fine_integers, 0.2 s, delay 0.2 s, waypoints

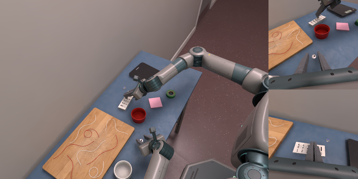R 783 -44 54, 69 7 -72, 10 -99 0, 2. L 550 164 35, 59 -33 -74, -49 -87 0, 38. Base. Camera 308 614 1049, 35 -55 -76, -86 -51 -2
78291,-4426,5387,-28752,-1469,-11584,195,55027,16418,3468,26768,-6929,10448,3809,0,0,0

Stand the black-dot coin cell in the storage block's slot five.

78336,-4489,5165,-28757,-1475,-11577,0,55231,16256,3257,26645,-6963,10532,2909,26,15,4
